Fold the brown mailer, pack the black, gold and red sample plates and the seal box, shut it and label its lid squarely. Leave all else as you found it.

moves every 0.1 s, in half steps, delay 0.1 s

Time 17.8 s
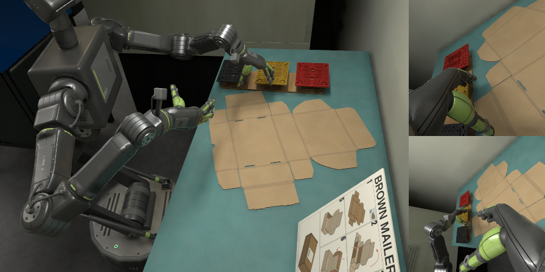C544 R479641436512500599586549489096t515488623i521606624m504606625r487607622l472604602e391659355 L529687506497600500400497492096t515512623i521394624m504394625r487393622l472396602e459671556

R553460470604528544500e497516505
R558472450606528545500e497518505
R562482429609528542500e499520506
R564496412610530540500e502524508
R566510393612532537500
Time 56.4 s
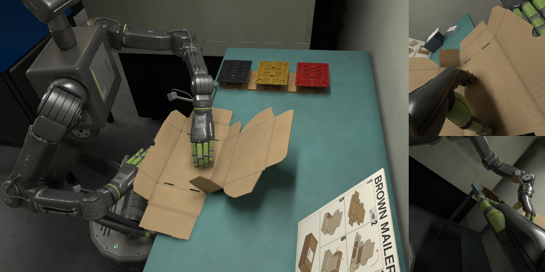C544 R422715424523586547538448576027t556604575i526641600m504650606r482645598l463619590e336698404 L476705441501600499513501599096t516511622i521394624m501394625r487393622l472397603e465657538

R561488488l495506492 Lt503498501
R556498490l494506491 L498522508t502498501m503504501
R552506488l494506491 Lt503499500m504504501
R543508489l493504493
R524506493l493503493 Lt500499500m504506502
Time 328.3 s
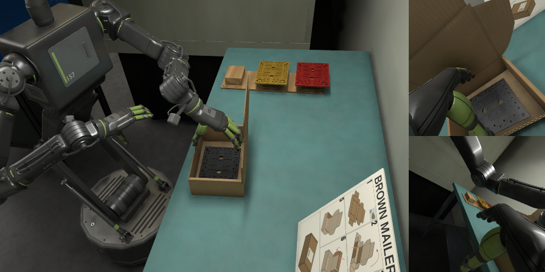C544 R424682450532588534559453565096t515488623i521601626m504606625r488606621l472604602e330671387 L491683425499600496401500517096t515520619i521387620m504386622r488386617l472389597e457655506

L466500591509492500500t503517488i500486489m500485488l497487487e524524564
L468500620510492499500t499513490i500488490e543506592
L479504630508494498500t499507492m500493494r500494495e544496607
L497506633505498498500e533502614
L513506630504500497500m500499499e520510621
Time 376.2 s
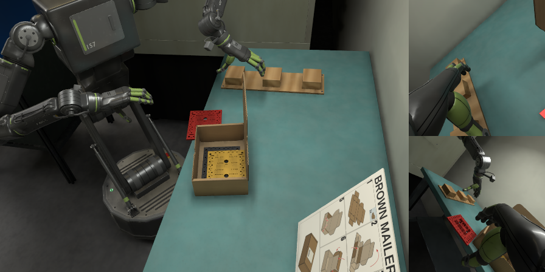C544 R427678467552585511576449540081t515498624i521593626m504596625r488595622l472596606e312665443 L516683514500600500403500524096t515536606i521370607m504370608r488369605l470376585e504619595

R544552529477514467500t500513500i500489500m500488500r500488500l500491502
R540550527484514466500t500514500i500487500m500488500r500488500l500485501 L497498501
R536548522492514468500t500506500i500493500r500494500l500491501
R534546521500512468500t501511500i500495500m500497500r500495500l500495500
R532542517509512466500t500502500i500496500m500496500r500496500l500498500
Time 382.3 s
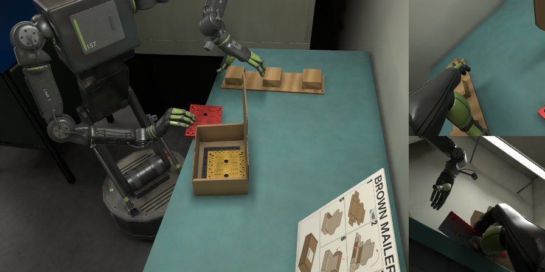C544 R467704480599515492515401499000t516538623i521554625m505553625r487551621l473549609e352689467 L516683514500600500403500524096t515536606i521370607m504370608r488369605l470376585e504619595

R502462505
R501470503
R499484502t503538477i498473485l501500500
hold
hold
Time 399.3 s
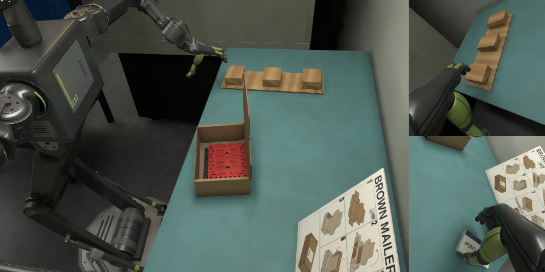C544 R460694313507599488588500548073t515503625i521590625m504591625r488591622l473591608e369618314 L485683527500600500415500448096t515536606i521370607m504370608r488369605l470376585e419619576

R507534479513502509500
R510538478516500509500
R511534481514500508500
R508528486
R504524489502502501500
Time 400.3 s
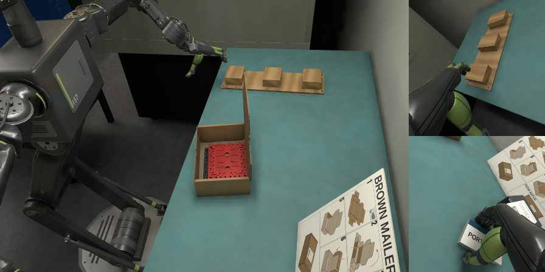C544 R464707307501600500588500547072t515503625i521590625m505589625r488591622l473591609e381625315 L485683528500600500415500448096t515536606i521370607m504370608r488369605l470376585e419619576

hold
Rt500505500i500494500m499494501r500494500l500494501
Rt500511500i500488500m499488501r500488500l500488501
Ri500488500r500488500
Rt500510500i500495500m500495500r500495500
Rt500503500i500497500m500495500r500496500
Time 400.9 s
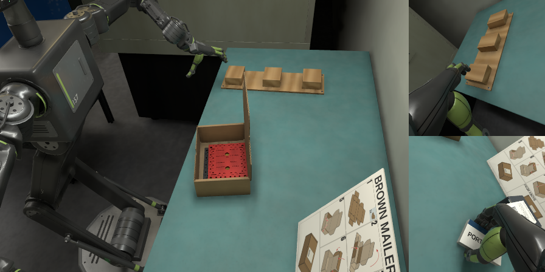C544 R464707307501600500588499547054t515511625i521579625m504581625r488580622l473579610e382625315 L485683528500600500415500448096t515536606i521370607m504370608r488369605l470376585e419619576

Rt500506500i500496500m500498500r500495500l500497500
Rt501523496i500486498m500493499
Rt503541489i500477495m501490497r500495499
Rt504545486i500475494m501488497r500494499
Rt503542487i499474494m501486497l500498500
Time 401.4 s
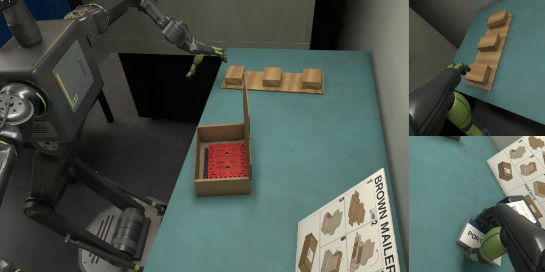C544 R464707307500600500588500547048t516515624i521578625m504578625r488578622l473576610e382625315 L485683528500600500415500448096t515536606i521370607m504370608r488369605l470376585e419619576

Rt502536490i499477495m500487497l500496500
Rt500528493i499481496m500490498r500496499
Rt499520496i500486498m500493499r500497500
Rt499512498i500490499m500495499r500498500
R493498501t498509499i500492500m500496500
R491488504t498507500i500493500m500497500r501499500
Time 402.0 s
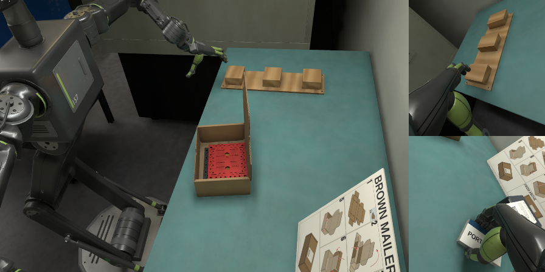C544 R464707307501600500588499547050t516513624i520578625m504578625r487577622l473572610e382625315 L485683528500600500415500448096t515536606i521370607m504370608r488369605l470376585e419619576

R491478509t499510499i500492499
R491470511t500515498m501496499r500498500
R489470512t501519497i500491498
R489472512t501521497i500489498m500495499
R493480508t501521497i500488498m500494499r500497499
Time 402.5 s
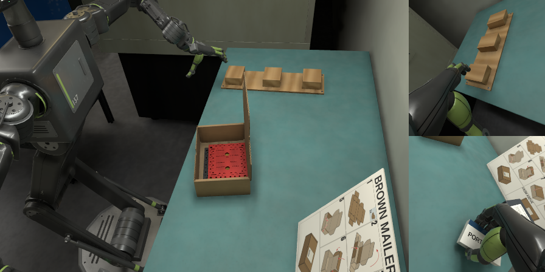C544 R462701309500600500588500547050t515513624i521577625m504577626r487577622l473572610e377623314 L485683527500600500415500448096t515536606i521370607m504370608r488369605l470376585e419619576

hold
Rt501520497
hold
R498496508t501518498i500489499m500495499
R505484537500504500500
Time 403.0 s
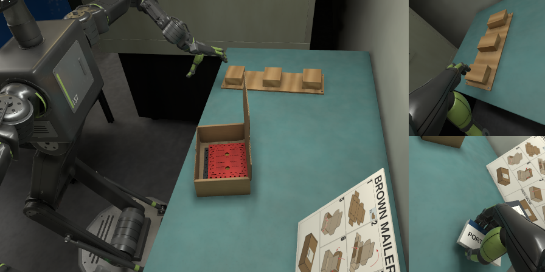C544 R461700309500600500588500547049t515513624i521577625m504577626r487577621l473572610e376622314 L485683527500600500415500448096t515536606i521370607m504370608r488369605l470376585e419619576

R511474568501510498500
R514468586501512498500t501517498i500490498r500498500
R515468593500512500500t501516498i500491498m500496499
R517468598500514500500t501514498
R520468605501516498500i500492499
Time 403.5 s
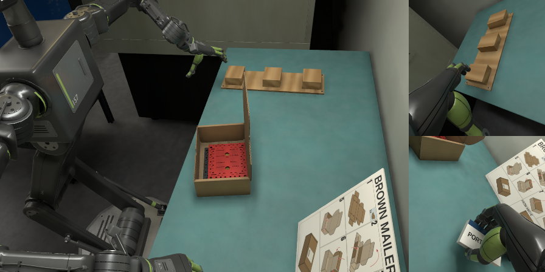C544 R465694329500600500592501539050t515512624i521577625m504577625r487577622l473572610e373620314 L485683527500600500415500448096t515536606i521370607m504370608r488369605l470376585e419619576

R522468613503516499500t501518498i500490499e530502499
R524470618502518501500t501521497i499489498m500495499e547504501
R526470619500520500500t501522497
R524472618500518500500t501521497
R526474619500518500500t501520497r501497499
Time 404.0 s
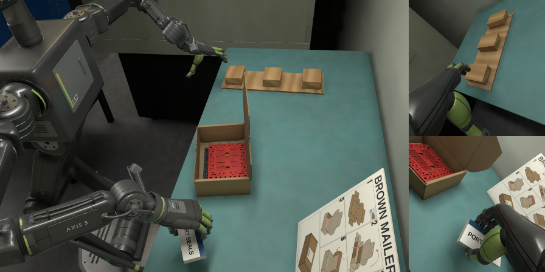C544 R472686360500600500597500523049t515513624i520577625m503577625r487577622l473572610e383621315 L485683527500600500415500448096t515536606i521370607m504370608r488369605l470376585e419618576

R530478619500518500500e607520529
R536484618501516498500e616516541
R539488615501514498500
R539494615500514500500
R542498614500512500500
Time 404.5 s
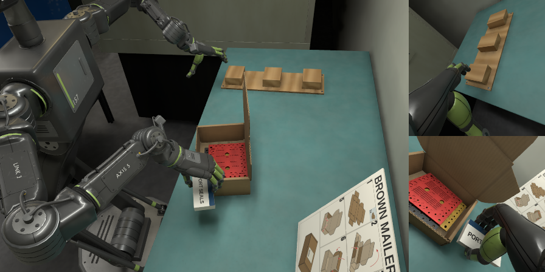C544 R482682392500600500600500508049t516513624i520577625m503577625r488576621l473572610e412626324 L485683528500600500415500448096t515536606i521370607m504370608r488369605l470376585e419619576

R545500614500512500500t500519498r500499500
R543502613501510498500e593516597
R536506604501508498500e576510594
R528512591500506500500e559510587
R519520577500504500500
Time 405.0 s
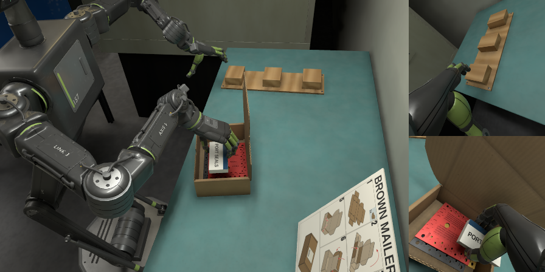C544 R494683422500600500600500498049t515512625i520577625m503577625r488577621l473572610e438632349 L485683528500600500415500448096t515536606i521370607m504370608r488369605l470376585e418619576

R512524561t500518498i500490499
R504516534
hold
Rt500517498
R497498496501500498500
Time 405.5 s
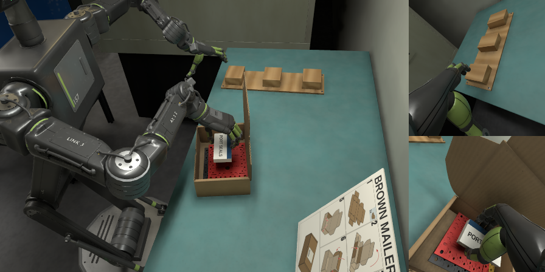C544 R496688433499600500600501497050t515512625i520577626m503577625r488577621l473572610e445635361 L485683528500600500415500448096t515536606i521370607m504370608r488369605l470376585e419619576

hold
Rt499516498m500496499
hold
hold
R497498496t500516498
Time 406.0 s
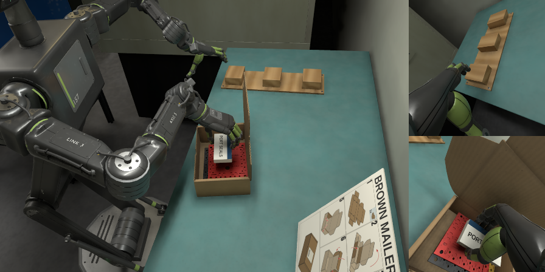C544 R496688433500600500600500497050t515512625i520577626m503577625r488577621l473572610e445635361 L485683528500600500415500448096t515536606i521370607m504370608r488369605l470376585e418619576

hold
R497498496
hold
hold
R499522497
R499544497
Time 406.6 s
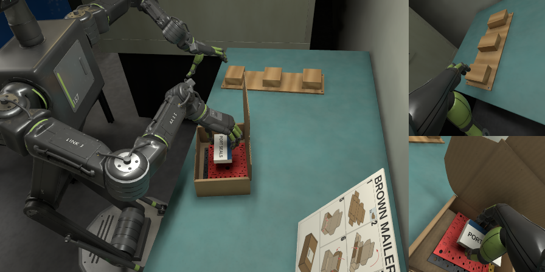C544 R496688433500600500600500497050t515512625i520577626m503577625r488577621l473572610e445635361 L485683528500600500415500448096t515536606i521370607m504370608r488369605l470376585e418619576

R499550497500502500500
R501542498
R501532498
R498520499e500506504
R498508499
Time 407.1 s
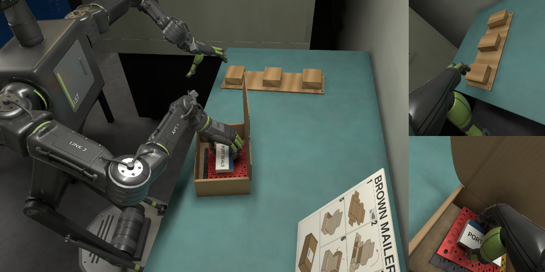C544 R497700433500600500600500496050t515512625i520577626m503577625r488577621l473572610e443642362 L485683528500600500415500448096t515536606i521370607m504370608r488369605l470376585e418619576

R499500497
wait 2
Rt500508499i500495499m500498499r500499500
Rt501500500i500499500m500499500r500499500
Rt500498500i500502500m500502500r500502500l500502500
Rt500497500i500504500m500505500r500505500l500505500
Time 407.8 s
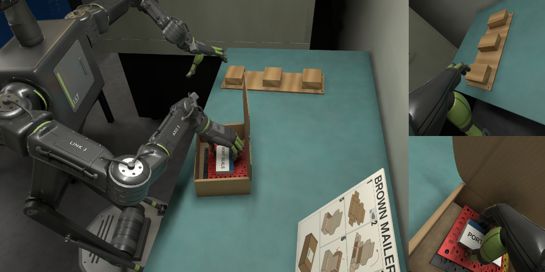C544 R497701433500600500600500496051t515511624i520577625m503577625r488577622l473572610e443642362 L485683528500600500415500448096t515536606i521370607m504370608r488369605l470376585e418619576

Rt500492500i500512500m500512500r500512500l500514500
Rm500510500l500514500
Rt500497500i500506500m501506500
hold
Rl500503499
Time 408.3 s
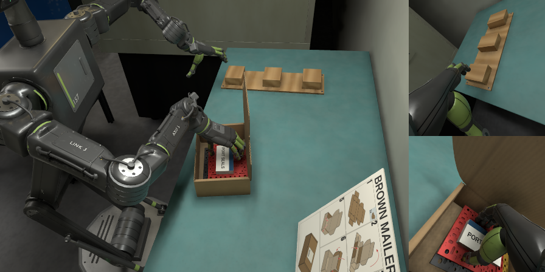C544 R497701433500600500600500496070t515504625i520589626m504589625r488589622l472588609e443642362 L485683528500600500415500448096t515536606i521370607m504370608r488369605l470376585e418619576

Rt500501500
hold
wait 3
Lt500499500i500501501
Lt500495505i500506507m500503504r500502501l500499499
Lt501488511i500514512m500510509r500507506l500502503
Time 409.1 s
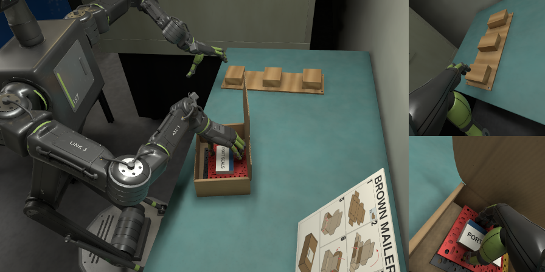C544 R497701433500600500600500496069t515505624i520589626m504589625r488589622l472591609e443642362 L485683528500600500415500448096t515536607i521371608m504370608r488369605l470376585e419619576

Lt501481514i500519514m500516513r500515512l501509510
Lt501482511i500519511m500518512r500517513l501513513
Lt501487506i500512505m500514508l502515513
Lt499494502i500505502r500510505
Lt499498501r500506503l501507505
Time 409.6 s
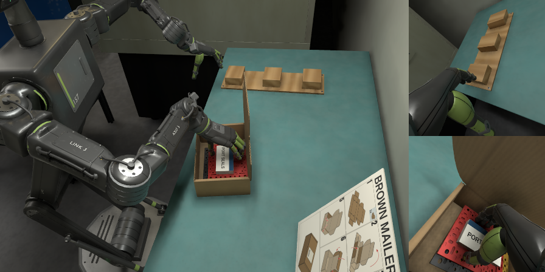C544 R497701433500600500600500496069t515505624i520589626m504589625r488589622l472591609e443642362 L485683528500600500415500448096t516513623i521395624m504391624r488388619l471391599e419619576

Lr500504502
hold
hold
R496470498t500490500i501510500m500510500r500510500l500508496
R492440498t500483499i500514500m500518500r500518500l500512494
R488414498499498497500i500512499l500511495 L499494493498500499500
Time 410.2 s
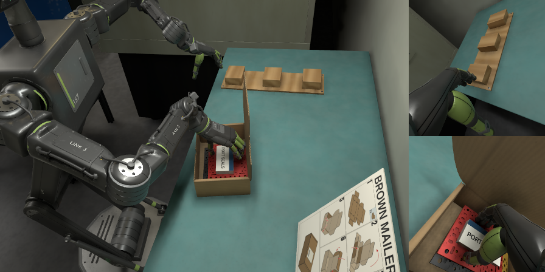C544 R497699433500600500600500496074t515502625i521592626m504591626r488592622l472593608e443641362 L485683528500600500415500448096t515512623i521394624m504393625r488393621l472396602e419619576

R480402498501496494500i500507498m500510499l500505498e505452482 L502490485491498500500
R463390496505492482500m500502499l500502499e496450466 L509478459476492498500
R448386490509490471500l500501499e483458452 L516466434462486499500
R451382485511490463500m500499500e477466451 L520458415453482499500
R468378484512492461500e478462456 L522456407446482498500
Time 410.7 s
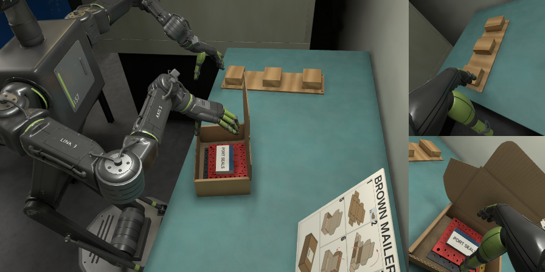C544 R490672432514599504599486501096t515488623i521605624m504607625r488607622l472603603e442629354 L487679519501598483418491444096t515512623i521394624m504393625r488393621l472396602e421618575

R490380485510494462500e483462468 L524456403442480498500
R511386483507498463500e487464479 L526454400440480497500
R536406484500502466500e494468490 L526454400440480497500
R560428483497504473500e501472503 L525456397439480498500
R587460484494508478500 L523458396439480498500
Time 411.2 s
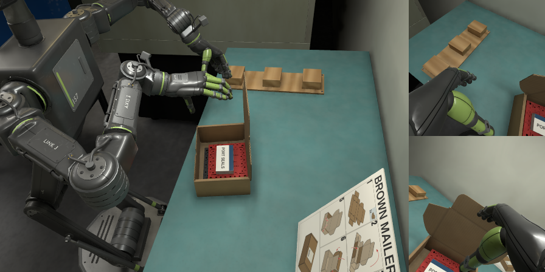C544 R491641428547588511588453503096t515488623i521605624m504606625r488607622l473601604e438620346 L495666491511576436428462442096t515512623i521394624m504393625r488393621l472396602e428617571

R603490484492512482500 L521458400442480498500
R607522484492514486500e521518532 L517464411449482497500
R600544484493512487500e520524534 L514472430458486497500
R565556490496508491500 L506482455474492497500
R523556495 L500488479489496499500
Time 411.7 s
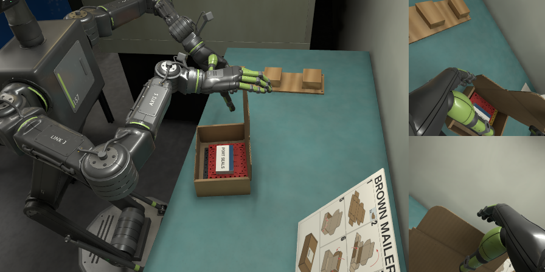C544 R519641423560580499580440498096t515488623i521605624m504606625r488607622l473601604e442621352 L501656465525536410435437457096t515512623i521394624m504393625r488393621l472396602e438623564

R490550497500502496500 L497494494
R469536499501502489500
R452528501500500484500e488530489
R443526500500500479500l499502499e484534487
R447544501500500470500l499503499e482554492
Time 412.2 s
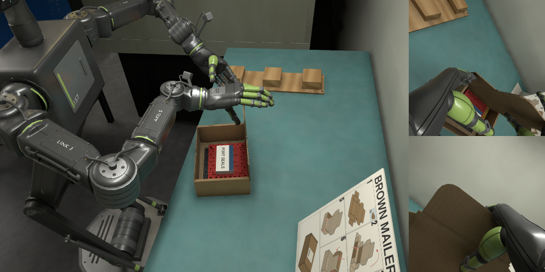C544 R517651423567574497574433497096t515488623i521605624m504606625r488607622l473602603e441630352 L502654463527532409436435459096t515512623i521394624m504393625r488393621l472396602e439624563

R457558499501500462500l499503498e481566501
R470570500502500455500e482572508
R487566499502500451500e483572518 L502498496
R498554499501498448500e489562528 Li501499500
R503538499502498451500l499502499e494550531 L496496498498500499500
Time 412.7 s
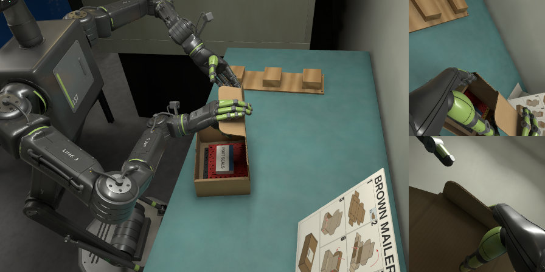C544 R508662423589545495545411499096t515488623i521605624m504606625r488607622l472606601e437645353 L502654463527532409436435458096t515512623i521395624m504393625r488393621l472396602e439624563

R500520500501498469500
Ri500499501
R498504499501500498500l500498502
Ri500496502l501497502 Li502499499
Ri500494502l501495503
